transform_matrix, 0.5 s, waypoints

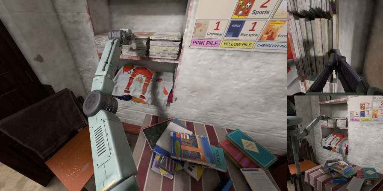R 1094 76 710, 97 -23 -10, 10 -3 99, 0. Base. Head 0 36. Camera 244 -1 816, 81 0 -59, 0 -100 0
matrix: 0.231 0.099 0.968 1.094 0.973 -0.027 -0.230 0.076 0.003 0.995 -0.102 0.710; gripper: 0.000
base: 0.000 0.000 0.000
head: -0.001 0.627

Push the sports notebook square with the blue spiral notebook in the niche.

matrix: 0.235 0.100 0.967 1.003 0.972 -0.027 -0.233 0.100 0.003 0.995 -0.104 0.683; gripper: 0.039
